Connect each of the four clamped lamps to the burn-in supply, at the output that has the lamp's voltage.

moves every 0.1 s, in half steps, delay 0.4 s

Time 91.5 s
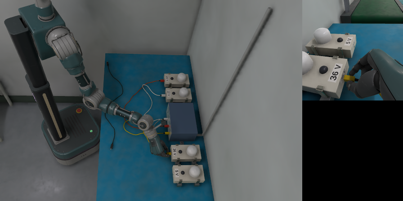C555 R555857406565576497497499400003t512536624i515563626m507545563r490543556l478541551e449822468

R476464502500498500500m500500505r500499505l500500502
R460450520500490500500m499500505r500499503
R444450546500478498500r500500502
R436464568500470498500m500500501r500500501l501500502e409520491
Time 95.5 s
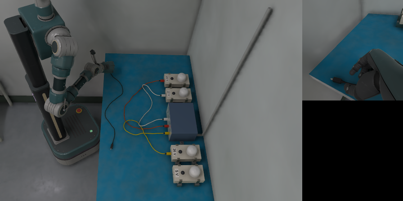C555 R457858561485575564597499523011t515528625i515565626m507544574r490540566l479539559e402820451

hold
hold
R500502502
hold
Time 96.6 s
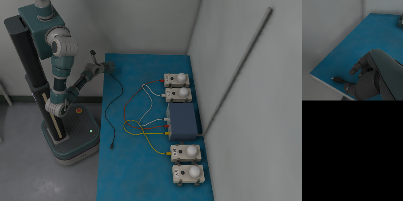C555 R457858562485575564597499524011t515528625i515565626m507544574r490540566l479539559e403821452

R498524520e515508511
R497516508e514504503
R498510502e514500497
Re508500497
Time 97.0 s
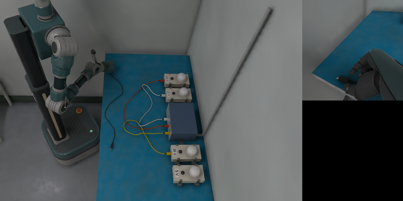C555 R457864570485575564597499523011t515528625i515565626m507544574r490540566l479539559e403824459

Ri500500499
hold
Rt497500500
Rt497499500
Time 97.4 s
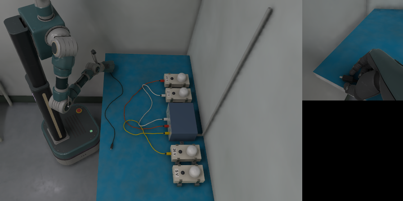C555 R457867571485575565597499523010t516529624i515565626m507544574r490540566l479539559e406824459

R498502502t496499500
R496500500t497502500i500499501
Rt498505500i500497501
R498500498i500496500
R500500500t499505500i500493500
Rt499505500i500494500
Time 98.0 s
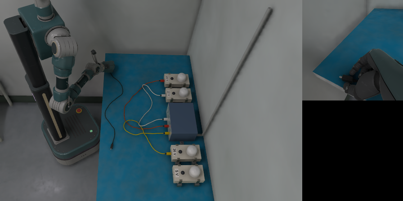C555 R457867571485575565597500523010t516529624i516565625m507544574r490540566l479539559e406824459

Rt499505500i501494500
Rt499507498i501492498
Rt501519492i503481491m500500498r500500497l500500498
Rt503529486i506471485m500500497l501500497
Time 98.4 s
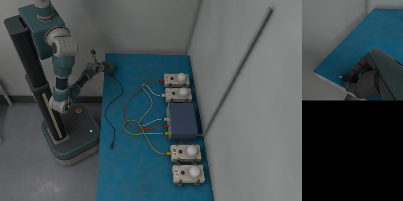C555 R456867571485575564597500523003t516534625i515560626m507544574r490540566l479539559e405824459

Rt502522491i504480491m500500497r500500497
R498498500500502500500t501515495i503486495m500500497r500500497l501501497
R498484500500508500500m500500497r500500497e494498501
R498466500500514500500m500500497r500500497l500500498e492498501
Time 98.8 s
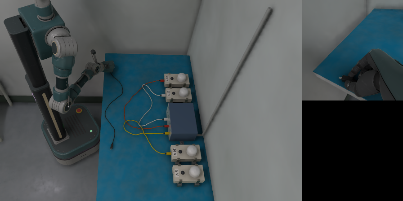C555 R456867571485575564597500523000t516535624i516557625m507544573r490540565l479539558e405824459

R501440494500522500500i501484494m500500497r500500497l500500498e488498499
R508424481502532500500e491496495
R528432457502536500500t503516494i502483493m500500497r500501497l500501498e500492480
R548454435500538500500t503520492i503480491m500500497e501488472
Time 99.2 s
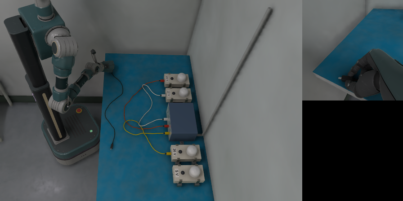C555 R456865571488575565598500519000t515536624i518557626m507544569r490540561l479540555e404824459

R559478420500536500500t504523490i504477489e489486471
R560494418500536498500t504526489i505474488m500501498r499501499l500501499e476486476
R562500416500536498500t504529487i506472486e472486483
R562500418502538500500t504532484i507469483r500501499e477488488
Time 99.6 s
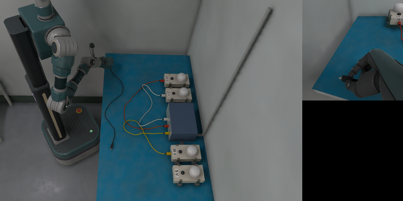C555 R461851564503575566600500496000t516536624i517557626m507544565r490541558l479540552e403822456

R562500418502538500500r500502499e481492494
R562500418500538498500e484496500
R562500418500536498500t503528487i506472485e488498503
R562500418500536500500t504531485i507469483e498502504
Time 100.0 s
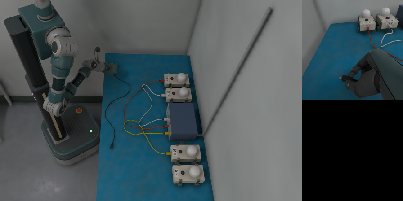C555 R475849546521574564595499470000t516536624i516557625m507545563r490542556l478542551e398819452

R564500417500538500500t503524489i505475488m500500499e514504499
R564500417500538500500t502520492i504479491e522506498
R564498417500538500500t502516495i503484494e528506497
R565498419500538500500t502516494e529510505
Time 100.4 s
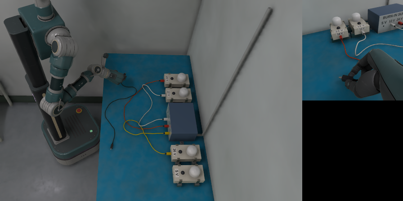C555 R489849528537574557584499446000t516536624i516557625m507545563r490543556l478542551e396819451

R565498419500538498500t502515495i503485494e527512513
R563500420500536498500i502485494e526514520
R563500420500536500500t502518493i503481492e532516523
R565498419500538500500t502517494i503483493e541516524
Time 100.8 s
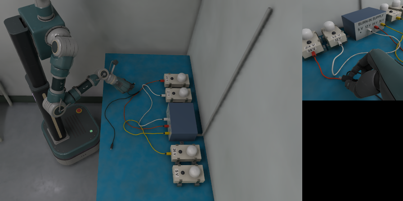C555 R503849509551574545566500425001t516535624i516557626m507545562r490543556l478542551e402820451

R565498419500538500500t502520492i502480491e547516526
R567502421500538500500t503523491i502477489e555516527
R572514433500536500500t503520493i503480492e566516536
R580524450500536500500t503523491i505478490e577514549
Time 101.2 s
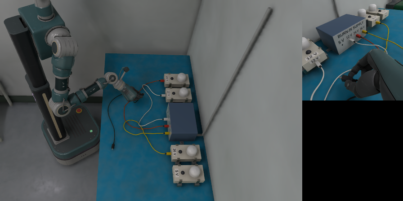C555 R518849491561573530544500410000t516536624i518557626m507545562r490543556l478542551e409823456

R574536475500538500500t503526489i505475488e583514564
R562538496500536500500t503529487i505471485e577510567
R537526504500524498500t503531484i507469483
R515510505
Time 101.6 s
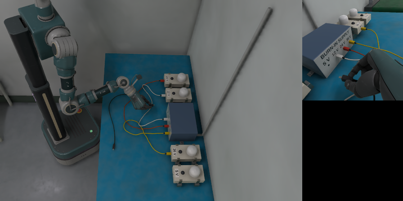C555 R533851475567573513519500402000t517536624i517557626m507545562r490543556l478542551e422826463

R500502500500502500500t503528487i506471485
R498498500t501520492i504479490l500501499
Rt500513495i502485494
Ri502485494
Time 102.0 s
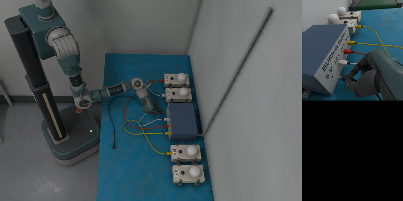C555 R545858473569573499498500400000t517537624i516557625m507545562r490543556l478542551e433828473

hold
Rl500499500
hold
R496498500
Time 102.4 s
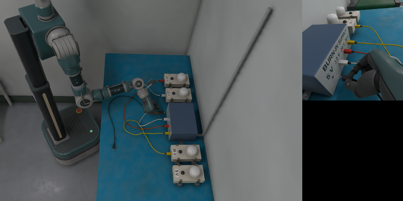C555 R545858473569573498498500400000t517536624i516557625m507545562r490543556l478543550e434828473

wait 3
R504496500500496502500
R510496501501492506500
R514496501499490506500
R514498501498492504500
R512498501500496502500
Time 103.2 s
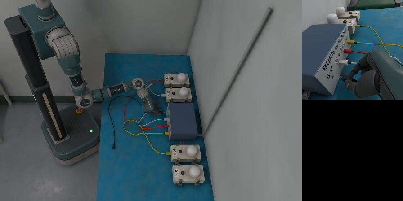C555 R544858473568573499498500400001t517536624i516557625m507545562r490543556l478542550e434828473

R508498501
R506498499
R506498501
R508498503
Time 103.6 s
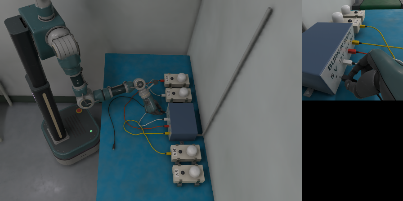C555 R548858473565576502504500400001t517536624i516557625m507545562r490543556l478542550e437827472

R511498505
R515498507t501517494i504481492l501500501
R517498508t501520493i504478491
R517498508t503523491i504475488
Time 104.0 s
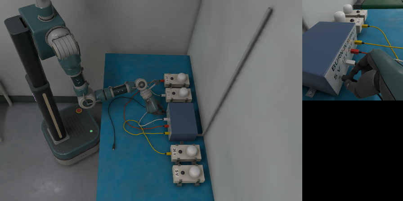C555 R549858473565576503504500400001t516536624i516558625m507545562r490543556l478542550e438826472

R515500509t506526489i503471485
R511500511t508529487i505468483
R509500511t508530486
R509500511t509530486
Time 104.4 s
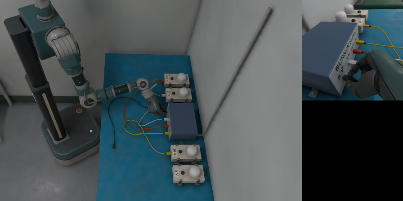C555 R552858473565576502503500400000t513537623i518558626m507545562r490543556l478542551e441826473

hold
hold
hold
hold
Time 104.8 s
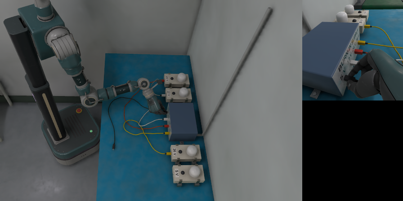C555 R552858473565576502503500400000t512537623i516558625m507545562r490543556l478542551e442826474

hold
Rt511529486
hold
hold
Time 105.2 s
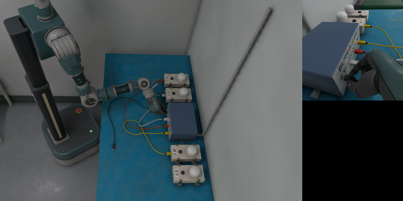C555 R552858474565576502503500400000t512537623i516558626m507545562r490543556l478542551e442826474

R504500504
R498500496
R496500496
R494500499t507523491i505475489
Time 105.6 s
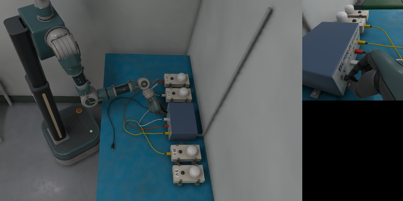C555 R552858474565576502503500400000t513538623i516558626m507545562r490543556l478542551e442826474

R498498500t502508497i501491497
R500498500t499500500i500501500
Rt499499500i500501500
Rt500499500i500502500
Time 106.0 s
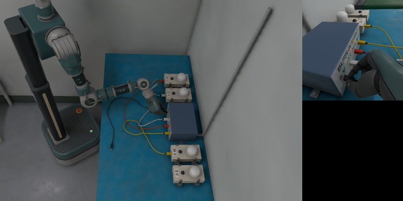C555 R552858473565576503504500400000t515537623i516558625m507545562r490543556l478542551e440826473

Rt500499500i500502500
Rt500495500i499505500m500500502r500499501l500499501
Rt501494500m500497504r500500503
Rm500500505r500499504l501498505
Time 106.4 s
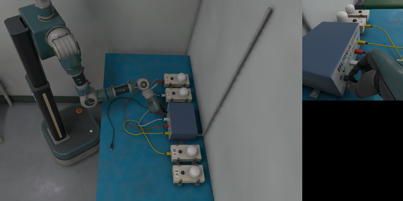C555 R552858473565576503504500400003t514534624i516560626m507545562r490543556l478542551e440826473

Rt501498500m500498505r500496505l501499504
R492488501m499500507r500498506
R480466500500502500500l500500502e493500491
R465454495500512500500m500501504r500501503e490502499
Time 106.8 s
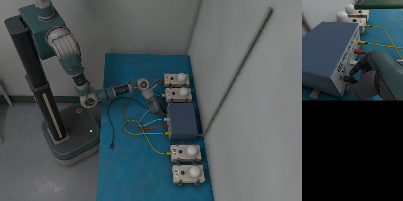C555 R552858473565576503504500400009t514529624i515564626m507543565r490543558l478541552e440826473

R455454488500526500500r500500502l500500502e491504515
R448466481500536500500m500501502e492506525
R443478475500540500500l500500502e495502509
R443488469500540500500e498500496
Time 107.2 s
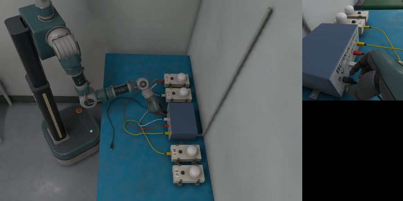C555 R550853473565576502502500400011t515528624i515565626m506543572r490541564l478540556e439826472

R442496465500540500500e494502501
R442500465500540500500e489504513
R441500468500540500500l501499501e490504517
R442500465500540500500e489504527
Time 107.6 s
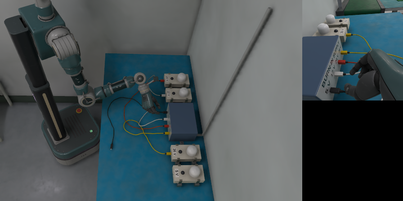C555 R539847468564576485477500403011t515528624i515565626m506544574r490540566l478540559e437827474

R442500463500540500500e489504531
R444500465500540500500e494504525
R444500465500540500500
R444500463500540500500
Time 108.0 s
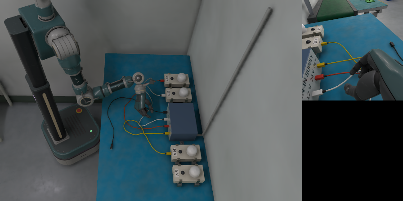C555 R527847459557575468450500413011t515528624i515565626m506544574r490540566l479539560e434828478

R444498463498540500500e497500528
R444500463500540502500e498500546
R442500465500540502500e504500558
R444500465500540500500e508498558
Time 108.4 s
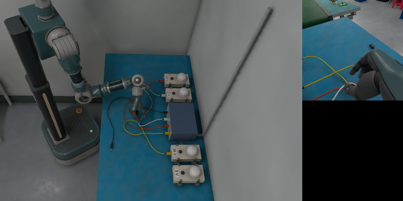C555 R515847451546576453427501431011t515528624i515565626m506544574r490540566l479539560e432829482

R444500463500540500500e510496537
R444504463498540500500e512496519
R444510463498540500500e513496515
R446518465500540500500e520494518
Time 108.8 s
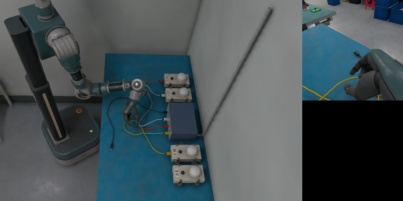C555 R502847443530576442411500455011t515528624i515565626m506544574r490540566l479539560e432829493

R449524467500538500500e524494516
R455532468500538500500e527494507
R457540472500540500500e532492503
R466534477500532500500e530492503
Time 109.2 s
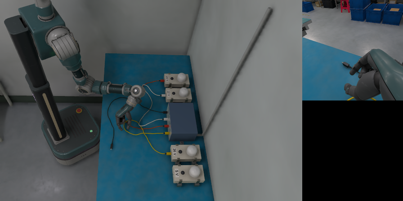C555 R490848435512575435402500482011t515528624i515565626m506544574r490540566l479539560e435828497

R479520488500518500500e518494502
R489508495500508500500
hold
hold
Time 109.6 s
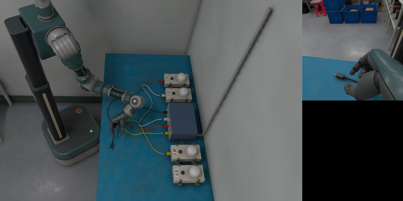C555 R481856428493575434401500511011t515528624i515565626m506544574r490540566l479539560e440826499

hold
R493508491500496500500
R488520479500492500500
R485528469500490500500
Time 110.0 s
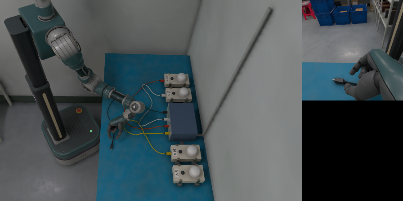C555 R479858427489575435401500516011t515528624i515565626m506544574r490540566l479539560e441826499

R485530469500490498500
R490528477
R493522487500496500500e502500500
R497514494e511498509
R498510500e511496511
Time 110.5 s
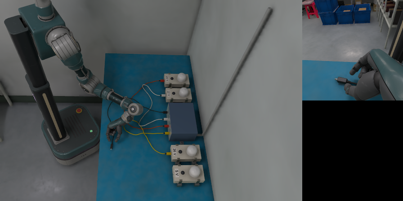C555 R477862423493575435401500511011t515528624i515565626m506544574r490540566l479539560e438827497

Re509498505
hold
hold
Rt500501501
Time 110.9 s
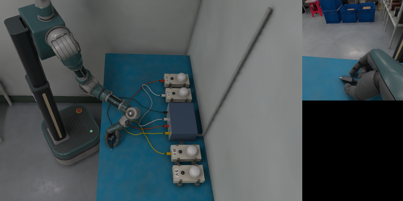C555 R476866420494575434400500508011t515528624i515565626m506544574r490540566l479539560e439827498

hold
R500502500i499500499
R502496502t499503500i500496500
Rt499506500i500495500
Rt499506500i500495500
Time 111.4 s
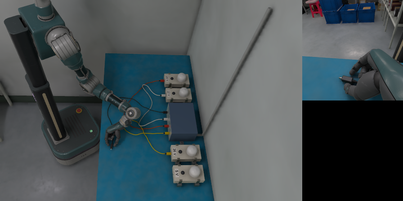C555 R476866420494575434400500508011t516529625i515565626m506544574r490540566l479539560e439827498

Rt500506500i501494500
Rt500506500i501494500
Rt501507498i501494498l500500499
Rt502520492i503482492m500500497r500500498l500500498
